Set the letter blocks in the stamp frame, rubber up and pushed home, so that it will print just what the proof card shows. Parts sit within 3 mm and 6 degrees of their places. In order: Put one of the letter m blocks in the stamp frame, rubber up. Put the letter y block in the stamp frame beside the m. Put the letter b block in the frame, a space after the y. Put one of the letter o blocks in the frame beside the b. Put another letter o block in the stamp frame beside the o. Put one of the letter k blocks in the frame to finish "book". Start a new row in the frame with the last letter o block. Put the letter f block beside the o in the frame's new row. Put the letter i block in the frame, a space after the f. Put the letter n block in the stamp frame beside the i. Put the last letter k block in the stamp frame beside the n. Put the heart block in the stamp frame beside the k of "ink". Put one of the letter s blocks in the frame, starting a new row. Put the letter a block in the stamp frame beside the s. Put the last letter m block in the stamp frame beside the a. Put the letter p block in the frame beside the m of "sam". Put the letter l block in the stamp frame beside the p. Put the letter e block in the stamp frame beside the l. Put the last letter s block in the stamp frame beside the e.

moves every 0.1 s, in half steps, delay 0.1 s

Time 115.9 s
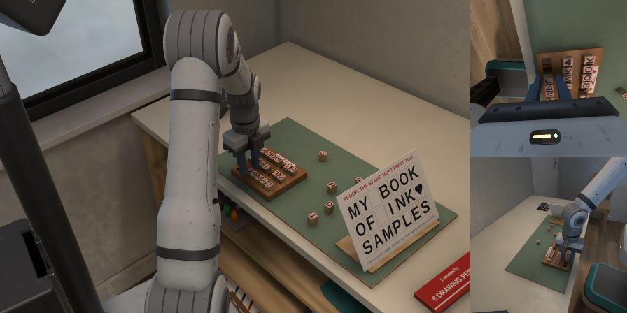C538 R495710497500600501575499566030e483591427

R596494486498452501500
R615496482500438500500
R624500481500434500500
R625500479499432498500
R627500481499432498500
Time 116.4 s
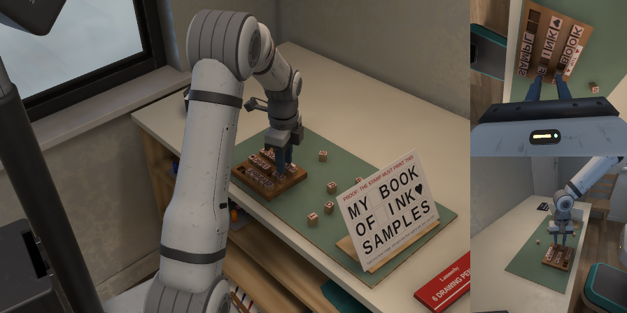C538 R523708492499600500535500594030e496593425

R627500481500432500500
R625504479502434499500
R619510481500436497500
R597514485499446498500
R571516489499460498500
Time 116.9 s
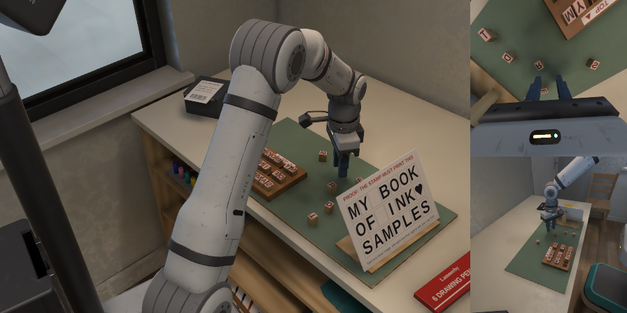C538 R557710487499600500472500596030e512599426

R537510493500478500500
hold
R500500500
R500500500
R500502500
